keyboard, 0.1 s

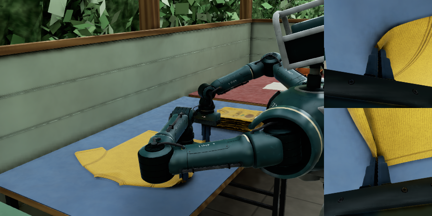R 177 548 1443, 0 100 0, -83 0 55, 3. L 62 547 1100, 0 100 1, -84 0 54, 3. Base. Camera 1354, -1 27 96, 100 2 0

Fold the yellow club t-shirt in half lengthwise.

R> d3 r1 s2 x3 L> d4 r2 s2 x2
